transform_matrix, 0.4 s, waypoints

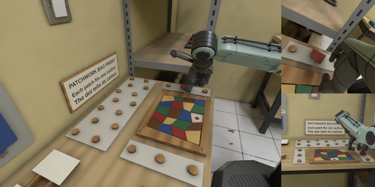R 469 -194 31, 11 -7 -99, -61 -79 -1, 25, tips 23 25 129, 22 87 131, 8 52 90, -13 48 80. Base. Camera 696 404 384, 2 -85 -53, -100 1 -4
matrix: 0.784 -0.610 0.111 0.469 -0.606 -0.792 -0.073 -0.194 0.133 -0.010 -0.991 0.031; gripper: 0.025; thumb: 0.023 0.025 0.129; index: 0.022 0.087 0.131; middle: 0.008 0.052 0.090; ring: -0.013 0.048 0.080
base: 0.000 0.000 0.000

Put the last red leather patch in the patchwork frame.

matrix: 0.772 -0.633 0.052 0.479 -0.630 -0.774 -0.070 -0.252 0.085 0.021 -0.996 0.021; thumb: 0.023 0.025 0.128; middle: 0.007 0.052 0.090
base: 0.000 0.000 0.001
